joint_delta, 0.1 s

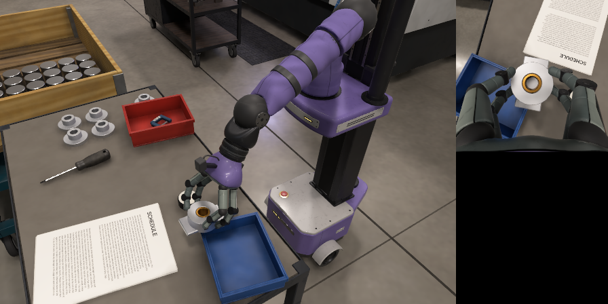R joints -57 55 -46 79 -132 -29 -101, 698 334 936, 55 11 -83, 20 -98 0, 52, tips 19 -34 146, 18 34 146, -18 37 146, -18 -37 146. Torso joints 523. Camera 908 806 1555, -38 -66 -65, -86 50 0

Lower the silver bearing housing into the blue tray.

R444542450447482457605485t499523493i500466488m500463488r500537488
